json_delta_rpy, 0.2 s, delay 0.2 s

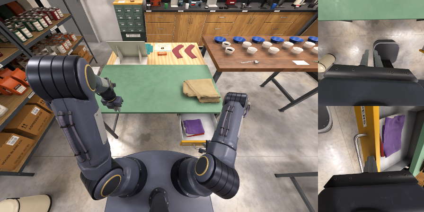R 265 -346 761, 55 1 -84, 84 -1 55, 0. L 431 278 992, 1 0 -100, -10 -99 0, 14. Base. Head 0 55. Camera 43 -1 1590, 57 0 -82, 0 -100 0

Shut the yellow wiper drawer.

{"right": {"position": {"x": 16.5, "y": 0.2, "z": -0.8}, "rotation": {"roll": -0.2, "pitch": -3.2, "yaw": -0.4}}}
